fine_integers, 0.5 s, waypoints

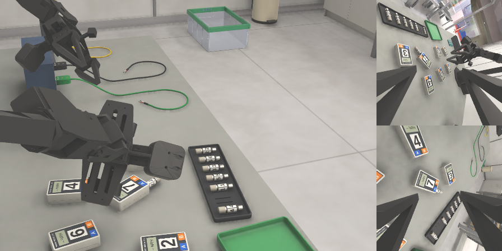R 347 -121 122, 33 63 -70, 45 55 71, 61. L 359 124 179, 16 -92 -36, -44 -39 81, 66. Camera 193 -730 561, 36 78 -51, 91 -40 2
34653,-12093,12243,8554,26448,11539,6100,35869,12420,17907,19387,-3467,4594,6600

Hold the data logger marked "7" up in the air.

34911,-8625,10237,2217,26001,7546,6114,36260,12808,17400,20303,-525,3422,6600
